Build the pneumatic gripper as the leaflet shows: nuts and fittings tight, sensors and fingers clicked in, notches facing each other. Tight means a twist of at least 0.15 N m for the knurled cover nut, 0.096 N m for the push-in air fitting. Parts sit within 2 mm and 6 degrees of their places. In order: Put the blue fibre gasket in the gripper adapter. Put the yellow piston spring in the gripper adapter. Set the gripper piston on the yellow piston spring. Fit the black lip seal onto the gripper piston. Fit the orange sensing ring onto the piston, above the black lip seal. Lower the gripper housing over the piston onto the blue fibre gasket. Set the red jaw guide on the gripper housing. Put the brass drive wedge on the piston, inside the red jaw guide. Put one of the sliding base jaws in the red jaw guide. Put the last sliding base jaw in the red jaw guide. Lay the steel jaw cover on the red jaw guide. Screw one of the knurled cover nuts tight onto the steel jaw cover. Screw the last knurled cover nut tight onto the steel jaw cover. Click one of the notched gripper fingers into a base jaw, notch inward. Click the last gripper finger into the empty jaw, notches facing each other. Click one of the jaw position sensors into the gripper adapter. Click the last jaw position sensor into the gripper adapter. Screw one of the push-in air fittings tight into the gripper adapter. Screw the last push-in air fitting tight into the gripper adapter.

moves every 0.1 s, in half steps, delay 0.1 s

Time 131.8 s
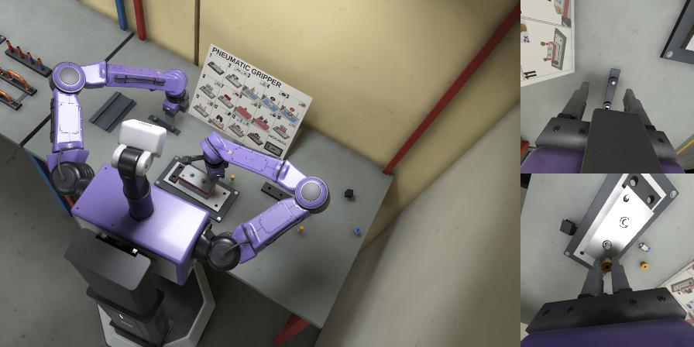C562 R507856424500600500480500598019e576784379 L471865490500600500450500413065e396785463

R498500500500666500500
R498500502500668500500
R498500502502668500500
R498500502502668500500
R498500502502668500500
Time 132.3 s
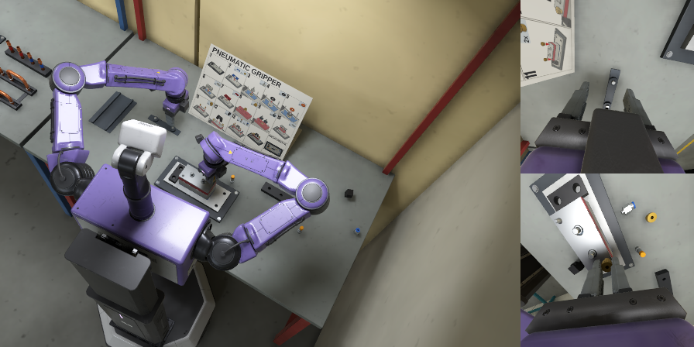C562 R507856424500600499578500563019e577787380 L471865490500600500450500413065e396785463

R500500502500668500500
R500500502500668500500
R500500502500668500500e508524503
R500500502502668500500
R500500502502668500500
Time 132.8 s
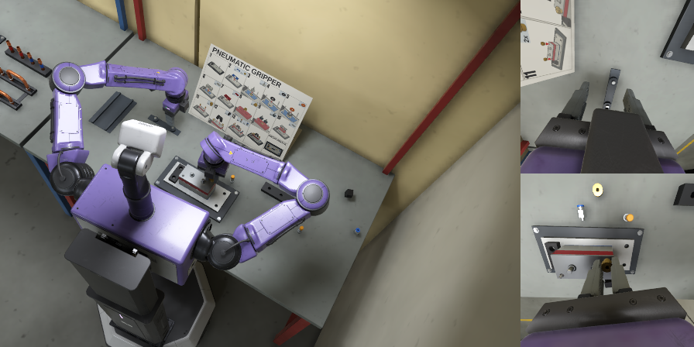C562 R507856424500600500591500459019e578790381 L471865490500600500450500413065e396785463

R500500502500666500500
R500500502500666500500
R500500502500668500500
R500500502500668500500
R500500502500660500500
